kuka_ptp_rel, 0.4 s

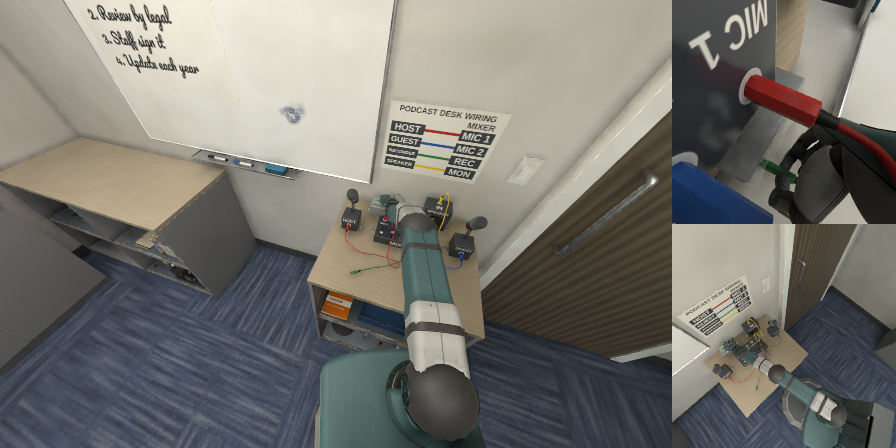R joints 8 80 54 -22 -77, 880 -143 80, 61 -68 -41, 73 68 -4, 0, tips 17 37 106, 19 56 109, 6 45 63. Torso joints 713. Base. Camera 15 172 844, 68 -1 -74, -2 -100 0

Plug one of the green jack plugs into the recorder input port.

PTP_REL {A1 -0.01, A2 -2.17, A3 2.41, A4 -0.35, A5 0.00}
GRIP(0.2)
